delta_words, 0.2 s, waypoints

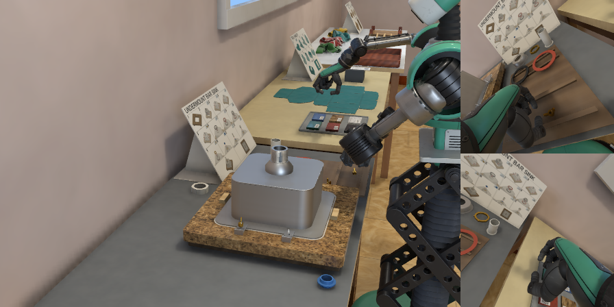R 384 529 2030, -1 100 -1, -91 0 41, 13, tips 17 27 107, 17 67 108, 6 43 74, -10 40 66, -21 39 59. L 442 713 1721, 0 100 0, 99 0 -14, 7, tips 17 -31 107, 18 -63 108, 6 -43 74, -10 -40 66, -22 -39 60. Base. Camera 1513, 0 36 93, 100 0 0

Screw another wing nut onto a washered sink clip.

R right 0 open 1t500500500i500500500m500500500r500500500l500500500 L right 1 down 9 away 1 close 1t500500500i500500501m500500500r500500501l500500501
